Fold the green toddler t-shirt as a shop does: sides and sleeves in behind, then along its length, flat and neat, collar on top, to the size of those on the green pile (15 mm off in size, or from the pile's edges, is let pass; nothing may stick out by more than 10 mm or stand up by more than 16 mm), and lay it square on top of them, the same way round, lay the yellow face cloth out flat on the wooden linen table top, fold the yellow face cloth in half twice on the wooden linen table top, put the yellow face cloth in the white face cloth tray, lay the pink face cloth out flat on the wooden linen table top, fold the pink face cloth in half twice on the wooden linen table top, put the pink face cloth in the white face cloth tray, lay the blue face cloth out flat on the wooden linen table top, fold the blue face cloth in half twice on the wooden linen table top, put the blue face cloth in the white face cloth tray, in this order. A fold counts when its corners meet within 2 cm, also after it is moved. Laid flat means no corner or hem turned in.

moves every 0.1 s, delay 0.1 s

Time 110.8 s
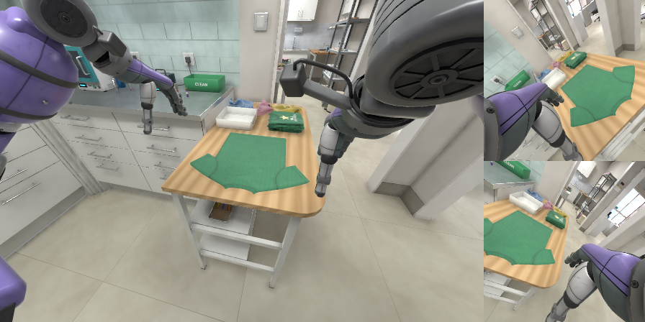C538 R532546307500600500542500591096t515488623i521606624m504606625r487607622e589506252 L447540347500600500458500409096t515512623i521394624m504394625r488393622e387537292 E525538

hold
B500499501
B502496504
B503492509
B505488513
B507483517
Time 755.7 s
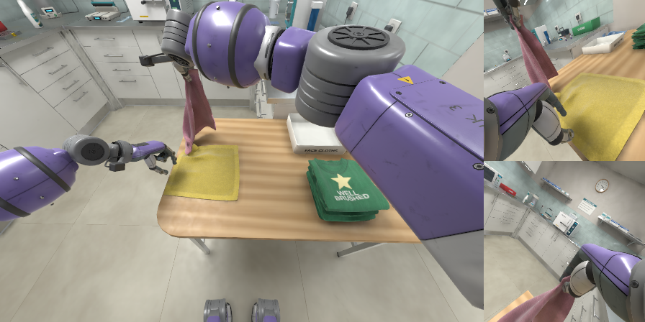C551 R449558384488593536472462588000t506543622i517554625m507545562r490543556e525522303 L431612334524597498453510412017t515475624i515431625m506456574r490460566e376554249 E500552

hold
hold
hold
hold
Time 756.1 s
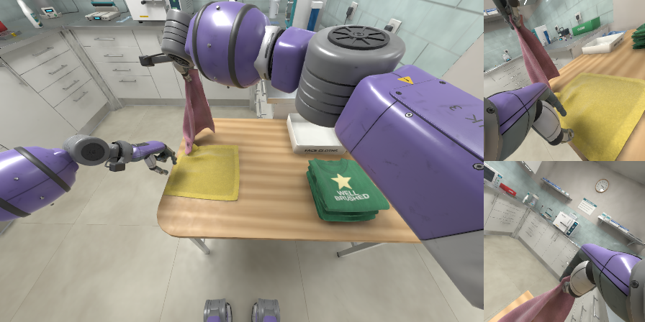C551 R449559384488593536472462588000t506543622i517554625m507545562r490543556e525522303 L431612334524597498453510412017t515475624i515431625m506456574r490460566e376554249 E500552

hold
hold
hold
hold
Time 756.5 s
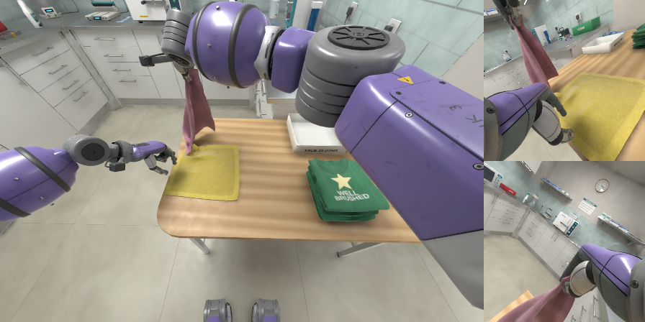C551 R449559384488593536472462588000t506543622i517554625m507545562r490543556e525522303 L431612334524597498453510412017t515475624i515431625m506456574r490460566e376554249 E500552

hold
hold
hold
hold
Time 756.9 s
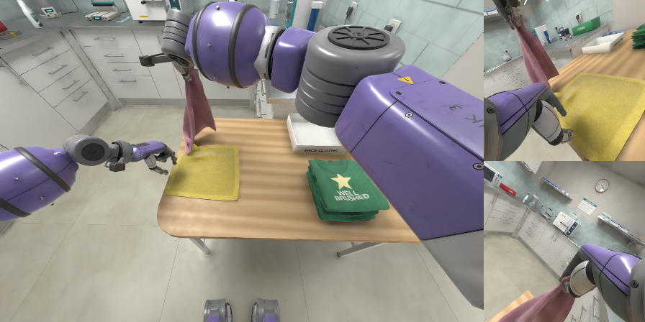C551 R449559384488593536472462588000t506543622i517554625m507545562r490543556e525522303 L431612334524597498453510412017t515475624i515431625m506456574r490460566e376554249 E500552

hold
hold
hold
R500506502
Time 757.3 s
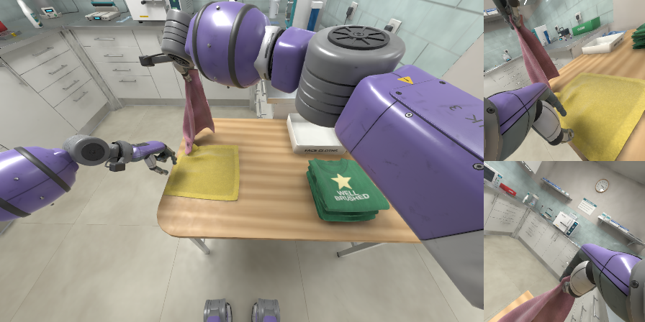C551 R449559384488593536472462588000t506543622i517554625m507545562r490543556e525522303 L431612334524597498453510412017t515475624i515431625m506456574r490460566e376554249 E500552

R500512505
R500517506500501500500
R501519507
R501522508500502500500
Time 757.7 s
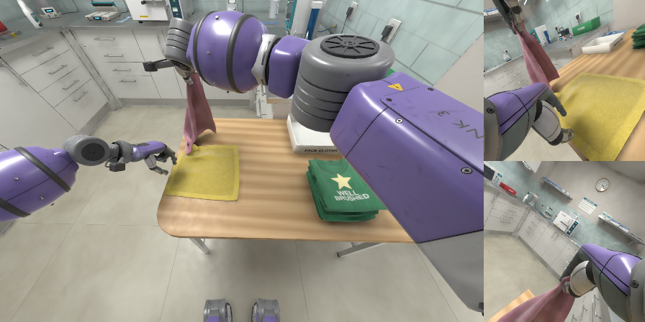C551 R449562385489593536472462588000t506543622i517554625m507545562r490543556e523525302 L431612334524597498453510412017t515475624i515431625m506456574r490460566e376554249 E500552

R502524509
R501526508500502500500
R502528508
R504529508500501500500
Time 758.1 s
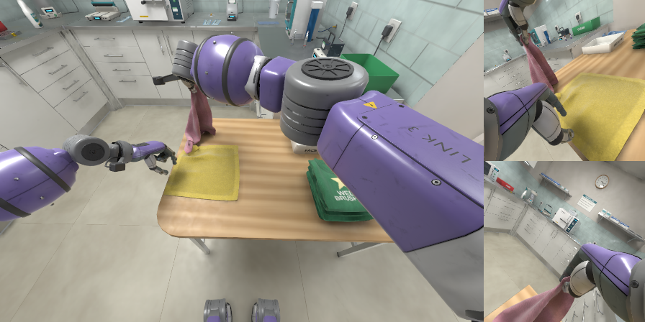C551 R450572389490593536474463589000t506543622i517554625m507545562r490543556e520531301 L431612334524597498453510412017t515475624i515431625m506456574r490460566e376554249 E500552

R508531508499501500500
R511532508499502500500
R513532507499502499500
R515531506499501499500
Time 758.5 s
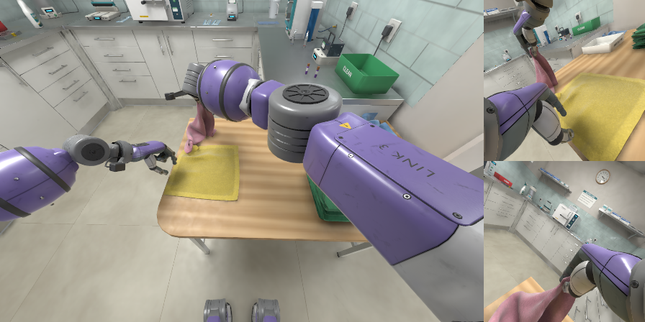C551 R453585392490593535476464590000t506543622i517554625m507545562r490543556e515538299 L431612334524597498453510412017t515475624i515431625m506456574r490460566e376554249 E500552

R517530505499501500500
R519528504498502500500
R519526503498502500500
R520524502497502499500
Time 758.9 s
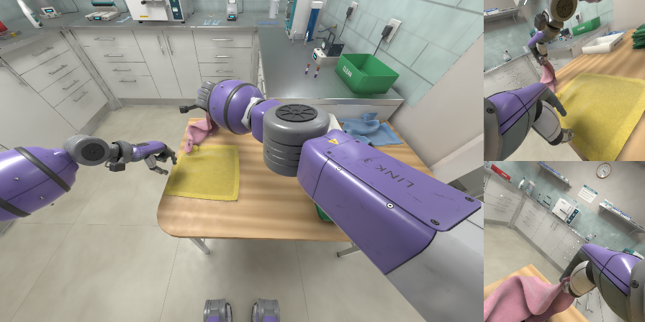C551 R460597394492594533477466591000t506543622i517554625m507545562r490543556e514544297 L431612334524597498453510412017t515475624i515431625m506456574r490460566e376554249 E500552

R522523501497502499500
R522519500497502499500
R523518499497502499500
R524517499497502499500
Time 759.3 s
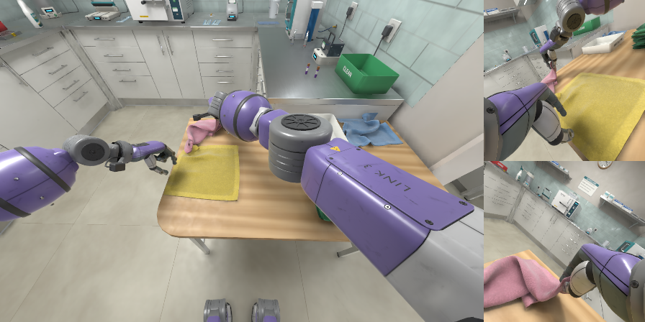C551 R468606394493595530479470593000t506543622i517554625m507545562r490543556e518548297 L431612334524597498453510412017t515475624i515431625m506456574r490460566e376554249 E500552

R524515499497502500500
R523513498497502500500
R521511498498502500500
R518509498498501499500e517500503
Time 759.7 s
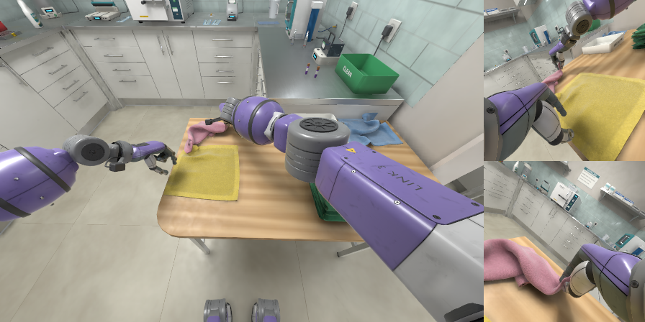C551 R478613393495596526482474595000t506543622i517554625m507545562r490543556e527551299 L431612334524597498453510412017t515475624i515431625m506456574r490460566e376554249 E500552

R515507498498501499500
R509504499
hold
R500500499
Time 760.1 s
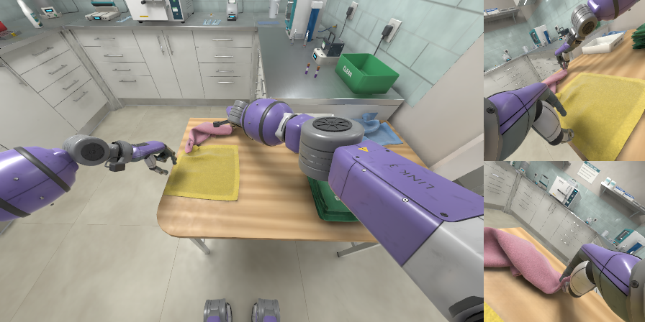C551 R484616393496597524483476596000t506543622i517554625m507545562r490543556e533552300 L431612334524597498453510412017t515475624i515431625m506456574r490460566e376554249 E500552

hold
hold
hold
hold
hold
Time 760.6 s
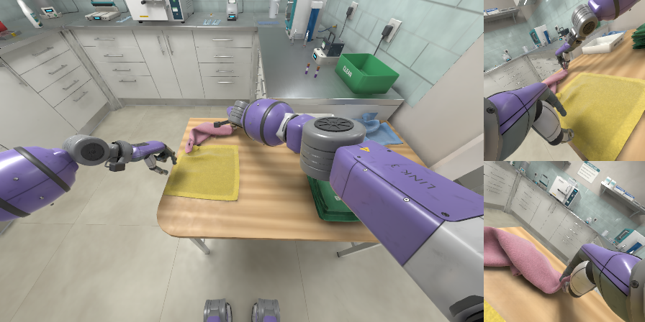C551 R484616392496597524483476596000t506543622i517554625m507545562r490543556e533551300 L431612334524597498453510412017t515475624i515431625m506456574r490460566e376554249 E500552

R501499498
hold
hold
hold
hold
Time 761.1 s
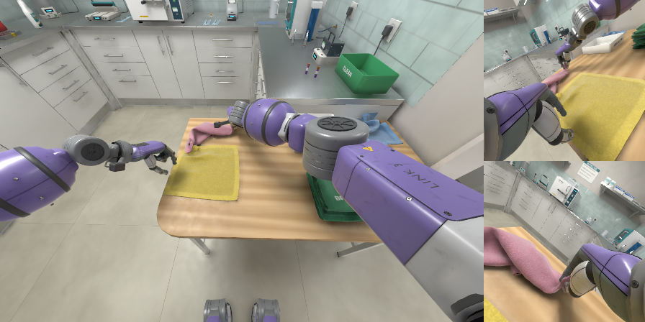C551 R485615392496597524483476596000t506543622i517554625m507545562r490543556e534551300 L431612334524597498453510412017t515475624i515431625m506456574r490460566e376554249 E500552

hold
R499500501t511512496i502489495m500500502r500499501
Rt510501500i500498499m500500504r500498505
Rt509495502i499503501m500500507r500497509
R500501501t509487502i498510501m500499509r500499507
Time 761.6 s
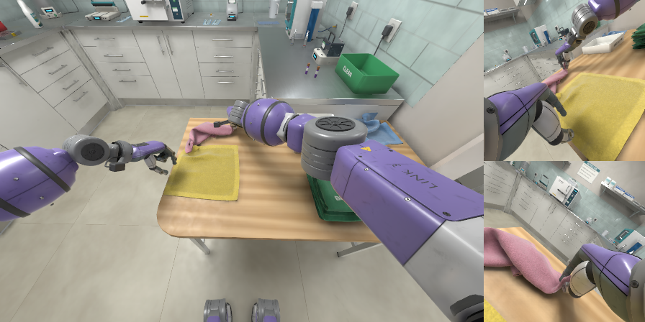C551 R484615392496597524483476596000t506542622i517554625m507545565r490542559e534551300 L431612334524597498453510412017t515475624i515431625m506456574r490460566e376554249 E500552

Rt510492502i498506501r500499505
Rt506489500i498510500m500499504
R500499500t501498500i499502500
R501493499t499495500i500506500r500500501
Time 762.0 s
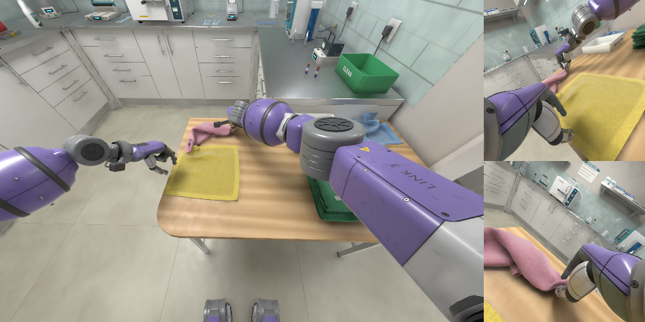C551 R484616392496597524483476596009t517529625i515564626m507543574r490540565e533551300 L431612334524597498453510412017t515475624i515431625m506456574r490460566e376554249 E500552

R502485498t498499500i500501500
R503481496t499496500i500504500
R503481496t499499500i500501500
R504483496t500497500i500503500
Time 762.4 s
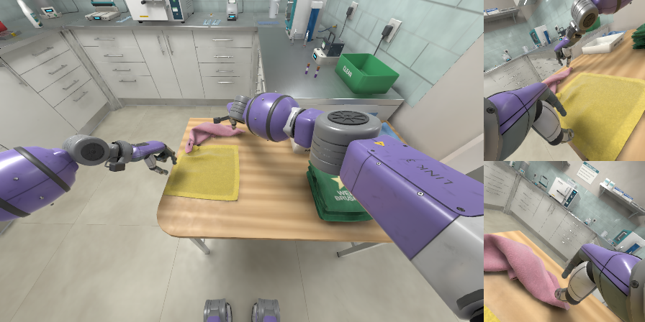C551 R485610391496597524483476596014t515526624i515567626m507543574r490540566e538549301 L431612334524597498453510412017t515475624i515431625m506456574r490460566e376554249 E500552

R503483496
R502489497
hold
hold
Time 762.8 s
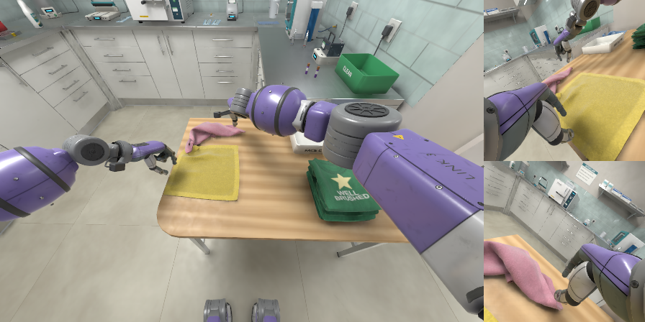C551 R486604390496597524483476596017t515524625i515569626m507543574r490540566e543546302 L431612334524597498453510412017t515475624i515431625m506456574r490460566e376554249 E500552

hold
R501499493499499500500t500501500
R501498485497499500500i500499500e515494500
R503498478496499500500e519493501
R502498475495498500500t500501500
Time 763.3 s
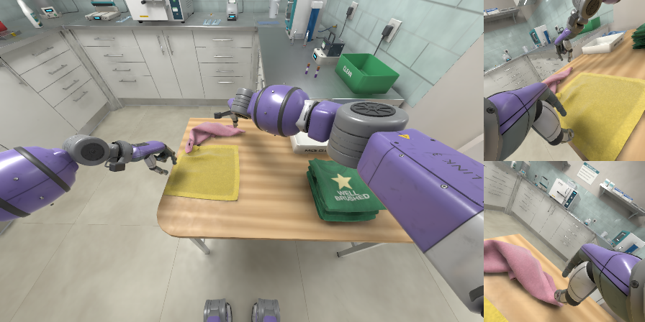C551 R486604387496597522482477596016t515525625i515569626m507543574r490540566e546545302 L431612334524597498453510412017t515475624i515431625m506456574r490460566e376554249 E500552

R502500471494498499500t500506499i500495499r500500499
R502498469493498499500t500503500i500498500r501500500
R503499467493498499500t500504499i500495499r500500499
R503499466493497499500t499500500i500499500r500500501e519494498
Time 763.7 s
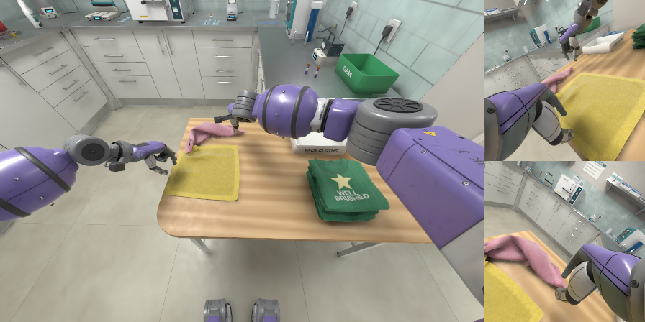C551 R488603374496599514480486597011t515529624i515566625m507543574r490540566e557543301 L431612334524597498453510412017t515475624i515431625m506456574r490460566e376554249 E500552

R503499464492497499500t500503499i500496499r499500500e518493498
R503499463492497499500t500500501i500500501e517493497
R502499462492498499500t500501500i500499500e515496496
R501500460491498499500t501507498i501493498m500500498r500500498e514496496
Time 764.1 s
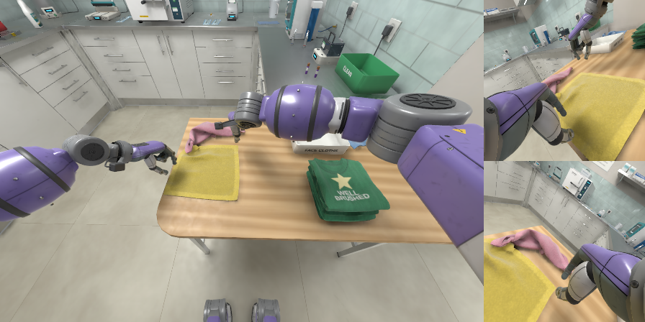C551 R489603359497600504476496597008t515530624i515564625m507543574r490540566e564541300 L431612334524597498453510412017t515475624i515431625m506456574r490460566e376554249 E500552

R501501460491497499500t500501500i500498500m499500501r501500500e513497497
R501501460492497499500t500504499i500496499m499500500r501500499e512497497
R501502458493497499500t499497501i499503501m500500501r500500501e511499496
R500503454493497499500t499500500i500499500e510501496
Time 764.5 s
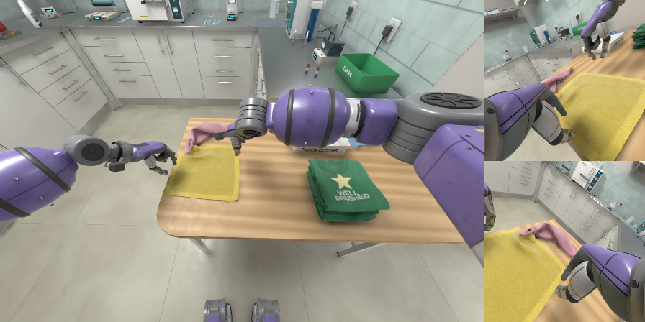C551 R489603342498600493472506596002t515534623i516559624m506543574r490540565e569540299 L431612334524597498453510412017t515475624i515431625m506456574r490460566e376554249 E500552

R500508451493496499500t501505499i501495499m500500498r500500499e508504496
R499510453493496499500t500500501i500500501m500500501r500500501
R499512456494497499500t500503500i500498500m500501500r501500500
R499514461494497499500t499498501i499502501m500500502r500500501
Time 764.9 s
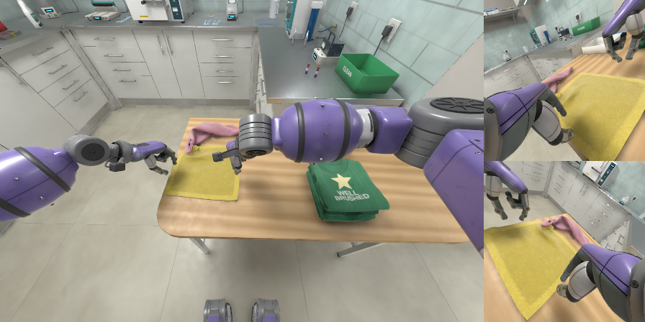C551 R489606325500599485468514594000t515536623i516557625m506543573r490540565e572541297 L431612334524597498453510412017t515475624i515431625m506456574r490460566e376554249 E500552

R499515471494497499500t500501500i500498500
R500516478495497499500t501505498i501494498m500500499r500500499
R499516487496498500500t500501500i500499500m500501500r500500501e499506499
R499516494497499500500i500502501
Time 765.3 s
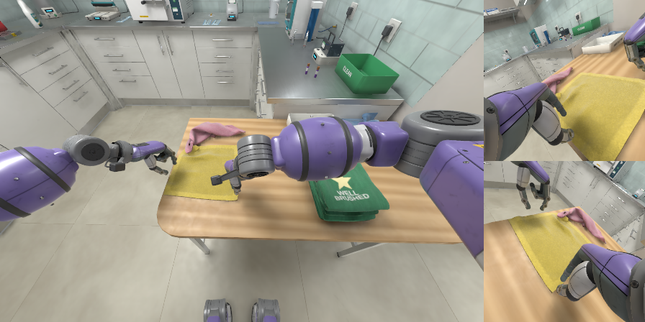C551 R489612310502597477464522591000t515537623i516555624m506543574r490540565e572547296 L431612334524597498453510412017t515475624i515431625m506456574r490460566e376554249 E500552

R500518498498499500500m500500501r500500501
R500518499t500499501
R500512500
hold
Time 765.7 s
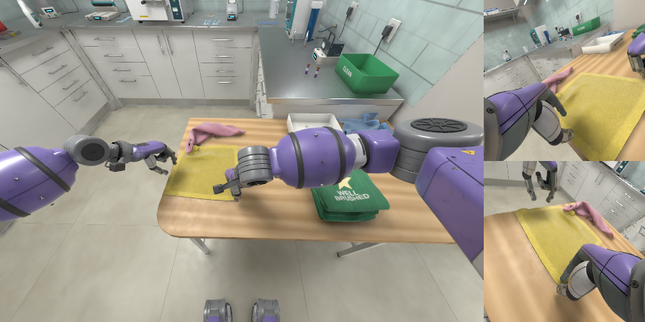C551 R489619309502597475463524590000t515535624i516558626m506544575r490540567e571549295 L431612334524597498453510412017t515475624i515431625m506456574r490460566e376554249 E500552

hold
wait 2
R500501500
R500502500
hold
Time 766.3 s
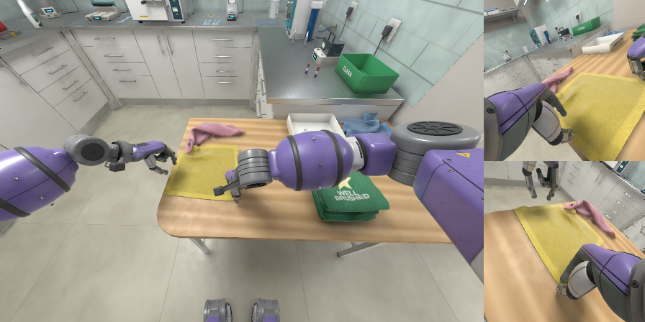C551 R489620309502597475463524590001t515535625i516558626m506544575r490540567e571550295 L431612334524597498453510412017t515475624i515431625m506456574r490460566e376554249 E500552

R500502500
R500502499
R500502499
R501502499
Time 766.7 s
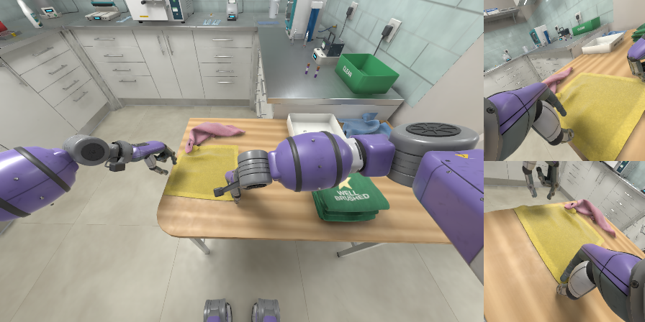C551 R489621309502597475463524590001t515535625i516558626m506544575r490540567e571551295 L431612334524597498453510412017t515475624i515431625m506456574r490460566e376554249 E500552

R504503498
R509502495
R513501493i499501500
R515501492
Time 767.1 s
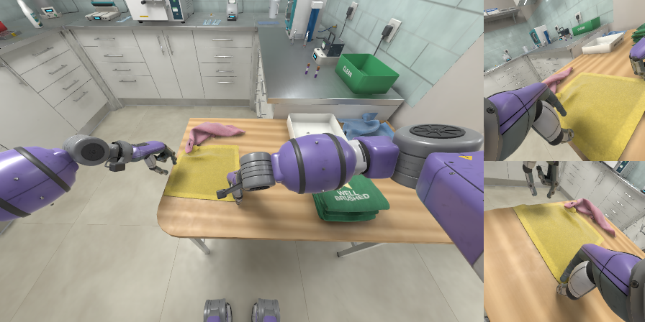C551 R492621308502597475463524590000t515535625i516557626m506544575r490540567e574551294 L431612334524597498453510412017t515475624i515431625m506456574r490460566e376554249 E500552

R515501492
R515500492
R515500492
R514500493i499502500
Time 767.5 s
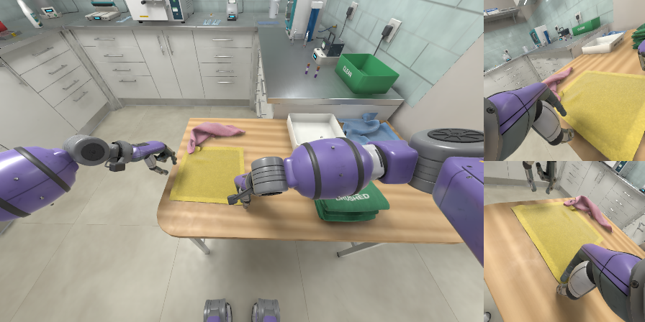C551 R497621305502597475463524590001t515535625i516558626m506544575r490540567e578551291 L431612334524597498453510412017t515475624i515431625m506456574r490460566e376554249 E500552

R514500493
R514500492
R515500492
R515500493
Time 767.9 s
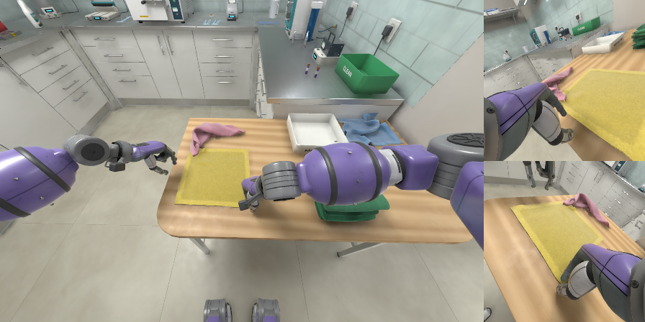C551 R502621302502597475463524590001t515535625i516559625m506544575r490540567e584550288 L431612334524597498453510412017t515475624i515431625m506456574r490460566e376554249 E500552

R514500493i500500499
R514500492i500499500
R514500492
R514501492
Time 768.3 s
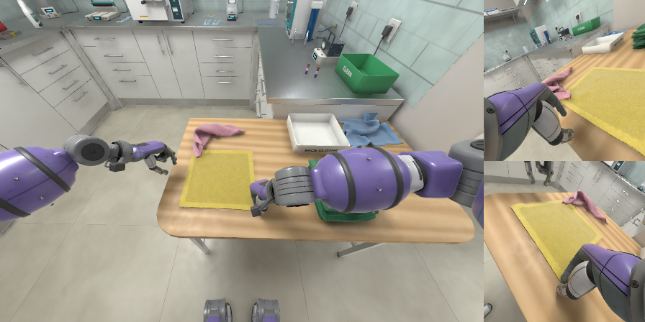C551 R509621298502597475463524590001t515535625i516559625m506544575r490540567e591549283 L431612334524597498453510412017t515475624i515431625m506456574r490460566e376554249 E500552

R513502492
R514502492
R514502493
R514502493
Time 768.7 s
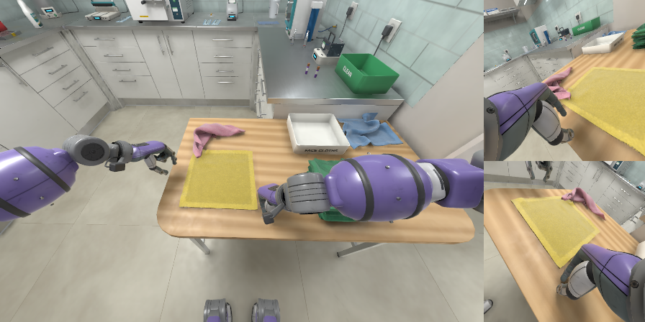C551 R514621295502597475463524590001t515535625i516559626m506544575r490540567e595549280 L431612334524597498453510412017t515475624i515431625m506456574r490460566e376554249 E500552

R514502492
R514502492
R511501493
R506501496
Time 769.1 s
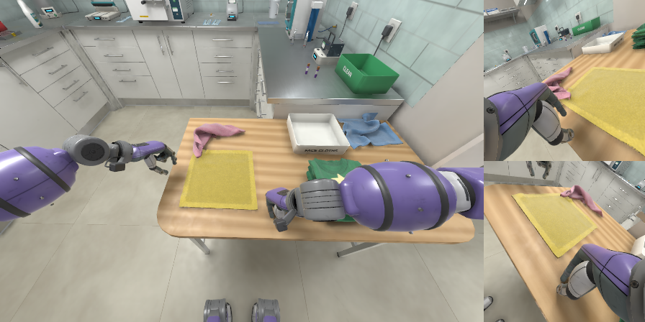C551 R520622292502597475463524590000t515535625i516558625m506544575r490540567e601548274 L431612334524597498453510412017t515475624i515431625m506456574r490460566e376554249 E500552

hold
hold
R500500500i500502500 L502499497500498501500t501501500i500499500
R500498500t500499500 L503498493500496501500t501502500i500498500
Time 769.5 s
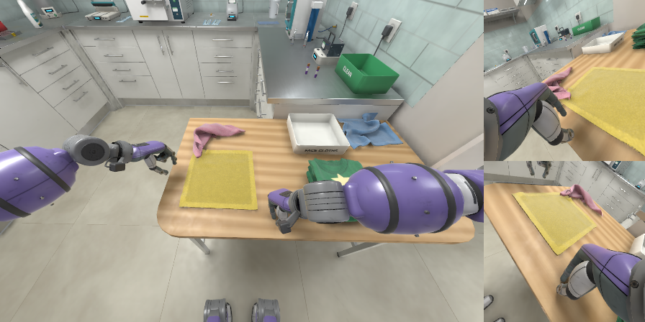C551 R520622292502597475463524590001t515535625i516558625m506544575r490540567e601548273 L431612334524597498453510412017t515475624i515431625m506456574r490460566e376554249 E500552

R500496501i500503501 L504498489500495502500t500502500
R499494501t500498500 L505498488500494502500t500502500i500498500
R499494501i500501500 L507498487500493502500
R498494502t500498500 L507498487499492502500t500502500i500498500e496493494
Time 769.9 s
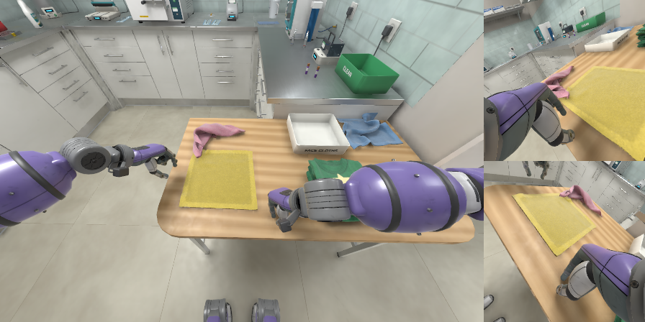C551 R520620292502597475463524590003t515534625i516561626m506544575r490540567e601547273 L433611329521598500461508408020t515477624i515429625m506456574r490460566e374552245 E500552

R498494503 L507497487499492503500
R498494504i499502500 L507498487500492503500t500503500i500498500
R498495504t500499500 L508499487500491503500
R497495504500501500500t500498500i499502500 L509499487499491503500i500498500
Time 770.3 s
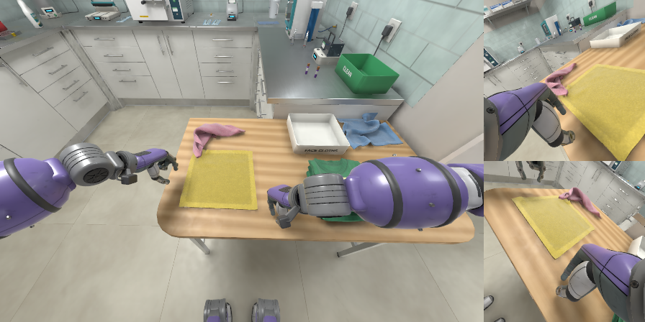C551 R519618293502597475463524590005t515532625i516561626m506544575r490540567e601546274 L435610325518598502471507405023t515479624i515427625m506456574r490460566e373550244 E500552

R496496505502503500500t500497500i500503500 L509500487499491502500
R495497507504505501500t500498500i500502500 L509500488499492502500t500501500
R491497511505508501500t501496500i500505500 L509501488499493502500
R487497514506510502500t500498500i499502500 L510502488499494502500t500501500
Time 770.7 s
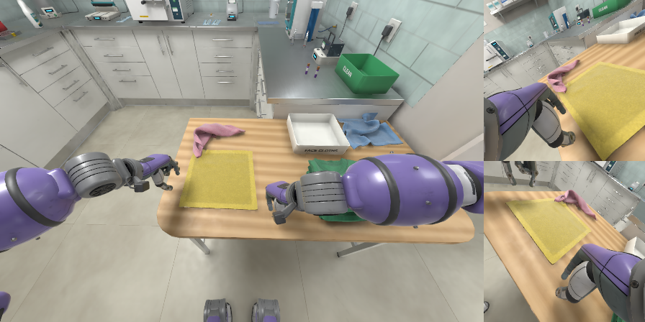C551 R518616296500598478468521592009t515530625i515564625m506544575r490540567e600546276 L439610320514599503482505402025t515481624i515425625m506456574r490460566e374552242 E500552

R483498518507511502500t500495500i499506500 L510504488498494502500
R482499519507510502500t500498500i500502500e480508516 L510505489498494501500t500501500i500499500
R481498519507510501500t500494500i500506500 L509505490498494501500
R483498518506510501500t500499500i500501500 L508506491499495502500t500501500
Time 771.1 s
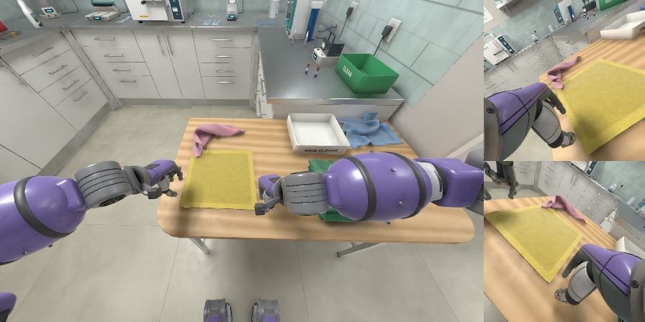C551 R510615304495599489483510598016t515525625i515569626m506544575r490540567e591551282 L443612314512599501492502400026t515482624i515424625m506456574r490460566e376558242 E500552

R486499514506510502500t500494500i500506500 L506506494499495502500
R490500511506509502500t500498500i500501500 L505506495499495501500
R493500506505507501500t500494500i500505500 L503505497499496501500
R496501503504506501500 L502506498499497501500
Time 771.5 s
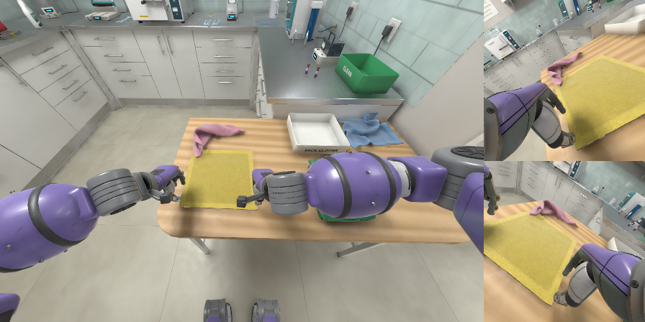C551 R505615309492600496494503600022t515521625i515573626m506544575r490540567e586554285 L445614312510600501498501400027t515482624i515424625m506456574r490460566e378561243 E500552

R499504501 L501507500
R500506500 L500507500
R500507499i500501500 L500507500
R500508500 L500507500
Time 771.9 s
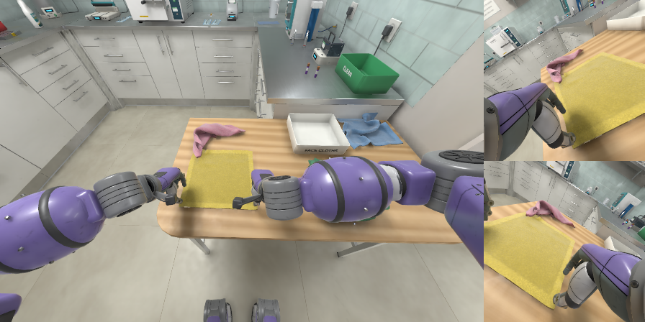C551 R505617310491600499498500600027t515517625i515576626m506544575r490540567e584557285 L445617312509600500500500400027t515482624i515424625m506456574r490460566e379564243 E500552

R500507500 L500506500
R500506500 L500505500
hold
L500501500
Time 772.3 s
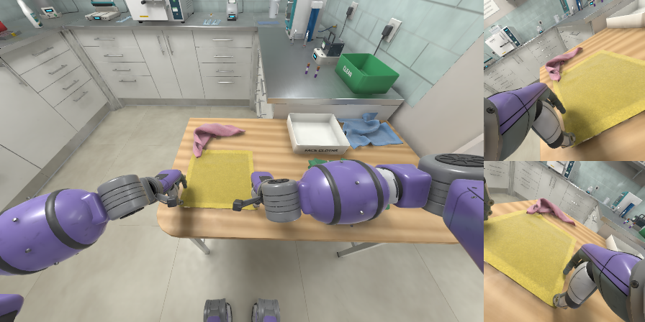C551 R505619310491600499498500600028t515517625i515576626m506544575r490540567e584558284 L445619312509600500500500400027t515482624i515424625m506456574r490460566e379565243 E500552

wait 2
R500502500 L499502500
R500504499 L498504499
R500505499 L498505499
R500504499 L498504499500500501500
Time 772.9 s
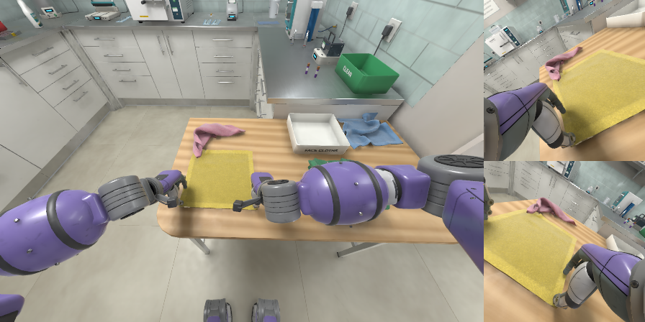C551 R505620310491600499498500600028t515517625i515576626m506544575r490540567e584559284 L445620312509600500500500400027t515482624i515424625m506456574r490460566e379565242 E500552

hold
L499501500
hold
hold
hold
